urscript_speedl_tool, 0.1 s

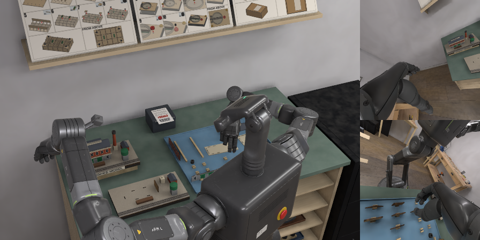R 237 1312 1548, -2 100 -9, -22 -9 -97, 14, tips 15 32 125, 24 61 126, 7 61 126, -10 41 66, -21 39 59. L -334 953 1035, 0 100 0, 71 0 -71, 96, tips 15 12 123, 21 -106 124, 4 -106 125, -13 -107 122, -28 -104 102. Base. Camera 1454, 1 60 80, 100 -1 0

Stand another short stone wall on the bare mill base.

speedl(in_tool([0.052, 0.072, 0.140, 0.05, 0.15, -1.41]), a=5) # right
rq_move(218) # right
set_thumb([0.000, 0.000, 0.000]) # right
set_index([0.000, 0.000, 0.000]) # right
set_middle([0.000, 0.000, 0.000]) # right
set_ring([0.000, 0.000, 0.000]) # right
set_little([0.000, 0.000, 0.000]) # right
speedl(in_tool([-0.003, 0.000, 0.001, 0.00, 0.00, 0.00]), a=5) # left
rq_move(0) # left
set_thumb([0.000, 0.000, 0.000]) # left
set_index([0.000, 0.000, 0.000]) # left
set_middle([0.000, 0.000, 0.000]) # left
set_ring([0.000, 0.000, 0.000]) # left
set_little([0.000, 0.000, 0.000]) # left
set_base([0.000, 0.000, 0.00])
